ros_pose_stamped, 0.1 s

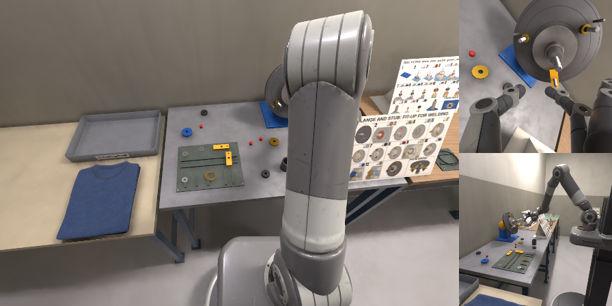R 678 -180 1075, 78 0 -62, 49 -60 63, 38, tips 0 -32 176, 30 123 159, 0 29 178, -30 123 158. Base. Head 0 54. Camera 13 157 1694, 59 0 -81, 0 -100 0
pose: {position: {x: 0.6781, y: -0.1797, z: 1.0752}, orientation: {x: 0.807, y: 0.400, z: 0.389, w: 0.195}}
gripper: {position: 0.0376}
thumb: {thumb_x: 0.0000, thumb_y: -0.0317, thumb_z: 0.1760}
index: {index_x: 0.0303, index_y: 0.1230, index_z: 0.1586}
middle: {middle_x: 0.0000, middle_y: 0.0292, middle_z: 0.1780}
ring: {ring_x: -0.0303, ring_y: 0.1232, ring_z: 0.1584}
base: {forward: 0.0000, left: 0.0000, turn_left: 0.000}
head: {pan: -0.001, tilt: 0.940}

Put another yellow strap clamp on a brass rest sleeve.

pose: {position: {x: 0.6485, y: -0.1533, z: 1.0743}, orientation: {x: 0.850, y: 0.369, z: 0.345, w: 0.148}}
gripper: {position: 0.0375}
thumb: {thumb_x: 0.0000, thumb_y: -0.0317, thumb_z: 0.1759}
index: {index_x: 0.0303, index_y: 0.1247, index_z: 0.1570}
middle: {middle_x: 0.0000, middle_y: 0.0287, middle_z: 0.1779}
ring: {ring_x: -0.0303, ring_y: 0.1257, ring_z: 0.1566}
base: {forward: -0.0001, left: 0.0000, turn_left: 0.000}
